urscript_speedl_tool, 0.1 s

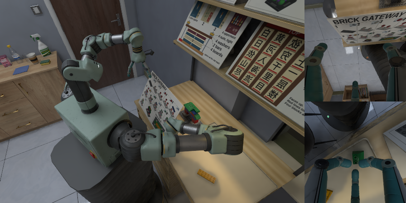R 50 908 505, 0 100 0, 60 0 80, 20, tips 0 -18 133, 15 9 132, -15 9 133. L -124 608 912, 0 100 0, 76 0 -65, 142, tips 0 82 147, 71 -41 147, -71 -41 147. Base. Camera 944, -5 70 71, 100 8 0

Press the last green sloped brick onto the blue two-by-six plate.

speedl(in_tool([0.001, -0.002, 0.050, 0.00, 0.00, 0.00]), a=5) # right
rq_move(220) # right
set_thumb([0.000, 0.000, 0.000]) # right
set_index([0.000, 0.000, 0.000]) # right
set_middle([0.000, 0.000, 0.000]) # right
speedl(in_tool([0.000, 0.000, 0.000, 0.00, 0.00, 0.00]), a=5) # left
rq_move(0) # left
set_thumb([0.000, 0.000, 0.000]) # left
set_index([0.000, 0.000, 0.000]) # left
set_middle([0.000, 0.000, 0.000]) # left
set_base([0.000, 0.000, 0.00])
